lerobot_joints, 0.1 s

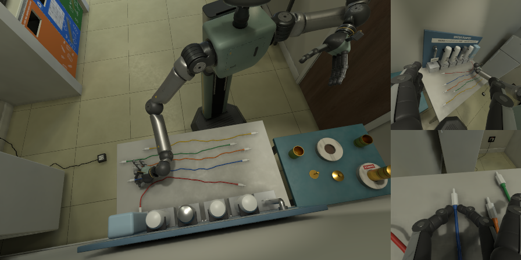R joints -3 51 -4 82 41 -93 155, 376 -756 15, -21 -75 -62, -97 26 1, 5, tips 0 -14 144, 23 101 130, 0 10 147, -23 105 127. L joints 89 75 -35 135 -55 24 -132, 426 130 534, 46 -81 -37, -77 -57 30, 126, tips 0 76 145, 23 -74 147, 0 -74 147, -23 -74 147. Torso joints 752. Base. Camera 703 -467 1138, -38 12 -92, 40 91 -5
{"right_j1.pos": -2.6, "right_j2.pos": 50.9, "right_j3.pos": -4.4, "right_j4.pos": 81.7, "right_j5.pos": 40.5, "right_j6.pos": -92.6, "right_j7.pos": 154.6, "right_grip.pos": 4, "right_thumb_x.pos": 0.0, "right_thumb_y.pos": -13.5, "right_thumb_z.pos": 144.5, "right_index_x.pos": 23.0, "right_index_y.pos": 101.5, "right_index_z.pos": 130.3, "right_middle_x.pos": 0.0, "right_middle_y.pos": 9.6, "right_middle_z.pos": 147.0, "right_ring_x.pos": -23.0, "right_ring_y.pos": 105.3, "right_ring_z.pos": 126.6, "left_j1.pos": 89.5, "left_j2.pos": 75.0, "left_j3.pos": -35.3, "left_j4.pos": 134.7, "left_j5.pos": -54.9, "left_j6.pos": 24.4, "left_j7.pos": -131.8, "left_grip.pos": 100, "left_thumb_x.pos": 0.0, "left_thumb_y.pos": 75.8, "left_thumb_z.pos": 144.9, "left_index_x.pos": 23.0, "left_index_y.pos": -74.1, "left_index_z.pos": 146.5, "left_middle_x.pos": 0.0, "left_middle_y.pos": -74.1, "left_middle_z.pos": 146.5, "left_ring_x.pos": -23.0, "left_ring_y.pos": -74.1, "left_ring_z.pos": 146.5, "t1.pos": 751.9, "forward.pos": 0.0, "left.pos": 0.0, "turn_left.pos": 0.0}

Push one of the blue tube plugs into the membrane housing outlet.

{"right_j1.pos": -2.5, "right_j2.pos": 49.9, "right_j3.pos": -4.0, "right_j4.pos": 80.6, "right_j5.pos": 40.4, "right_j6.pos": -92.1, "right_j7.pos": 154.5, "right_grip.pos": 0, "right_thumb_x.pos": 0.0, "right_thumb_y.pos": -10.3, "right_thumb_z.pos": 145.2, "right_index_x.pos": 23.0, "right_index_y.pos": 102.4, "right_index_z.pos": 129.3, "right_middle_x.pos": 0.0, "right_middle_y.pos": 5.6, "right_middle_z.pos": 145.5, "right_ring_x.pos": -23.0, "right_ring_y.pos": 103.1, "right_ring_z.pos": 128.9, "left_j1.pos": 89.9, "left_j2.pos": 74.4, "left_j3.pos": -35.4, "left_j4.pos": 134.5, "left_j5.pos": -55.5, "left_j6.pos": 24.1, "left_j7.pos": -131.6, "left_grip.pos": 100, "left_thumb_x.pos": 0.0, "left_thumb_y.pos": 75.8, "left_thumb_z.pos": 144.9, "left_index_x.pos": 23.0, "left_index_y.pos": -74.1, "left_index_z.pos": 146.5, "left_middle_x.pos": 0.0, "left_middle_y.pos": -74.1, "left_middle_z.pos": 146.5, "left_ring_x.pos": -23.0, "left_ring_y.pos": -74.1, "left_ring_z.pos": 146.5, "t1.pos": 751.0, "forward.pos": 0.0, "left.pos": 0.1, "turn_left.pos": 0.0}
